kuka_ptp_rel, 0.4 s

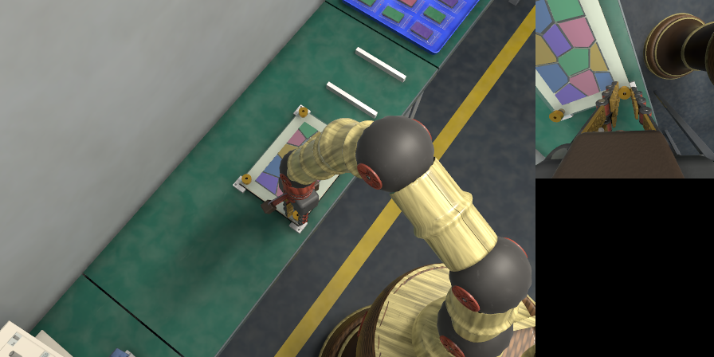R joints 24 12 43 103 1 22 98, 440 -182 46, 0 1 -100, -84 54 1, 23. Torso joints 252. Base. Camera 261 308 1520, 18 -34 -92, -92 -40 -3

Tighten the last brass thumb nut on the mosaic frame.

PTP_REL {A1 -0.01, A2 0.05, A3 0.00, A4 -0.06, A5 0.02, A6 0.04, A7 0.02}
GRIP(37.3)
